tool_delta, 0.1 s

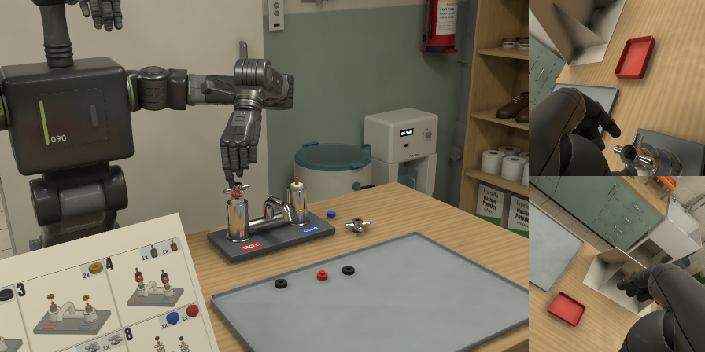R -283 62 1001, 0 100 0, 47 0 -88, 96, tips 15 -12 123, 21 106 124, 4 106 125, -13 107 122, -28 104 102. L -75 389 1075, 0 100 0, 28 0 96, 22, tips 15 -21 124, 15 -73 125, 6 -43 74, -10 -40 66, -22 -39 60. Camera 1402, -1 34 94, 100 4 0

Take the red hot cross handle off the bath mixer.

R500500500500500500500 L500500518500500498501t500500500i500500500m500500500r500500500l500500500
